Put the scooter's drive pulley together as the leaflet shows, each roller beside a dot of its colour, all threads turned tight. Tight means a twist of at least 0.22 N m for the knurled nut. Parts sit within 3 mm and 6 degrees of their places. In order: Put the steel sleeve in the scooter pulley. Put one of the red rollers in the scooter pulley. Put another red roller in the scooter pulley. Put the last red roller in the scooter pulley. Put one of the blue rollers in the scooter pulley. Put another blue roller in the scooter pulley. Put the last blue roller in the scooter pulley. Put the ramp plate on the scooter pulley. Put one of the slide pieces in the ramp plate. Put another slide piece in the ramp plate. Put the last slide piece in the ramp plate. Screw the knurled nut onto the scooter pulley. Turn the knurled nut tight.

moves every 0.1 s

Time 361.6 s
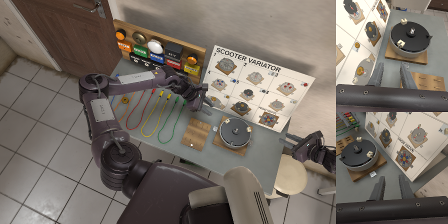C565 R617745332457566562582500557029e638662222 L545751368570568480472500404035e434673349

L481507512500482500500
L481507512500482499500
L481508511500483499500
L481509511500483500500
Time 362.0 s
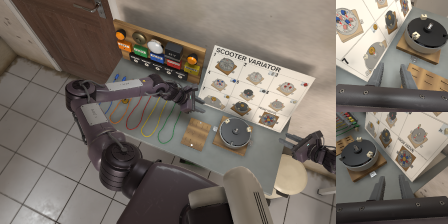C565 R617745332457566562582500557029e638662222 L537755373573568499499499400035e425673343

L481509512500482500500
L481510513501482500500
L482510511501483500500
L485508509500486500500
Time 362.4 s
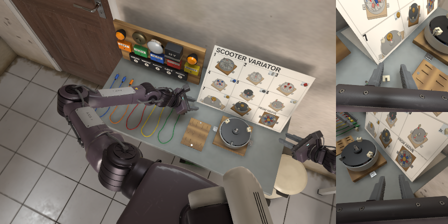C565 R617745332457566562582500557029e638662222 L529759379571568519526500403035e419673339

L490506506500490500500
L494503503500494500500
L498501500500498500500
hold
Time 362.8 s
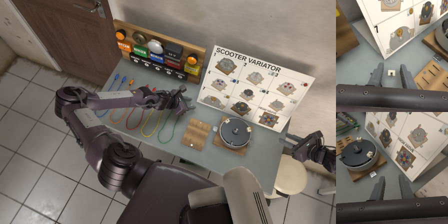C565 R617745333457566562582500557029e638662222 L526761381568568526536500407035e418673338

hold
L500504499
L500509499500499500500
L500512499
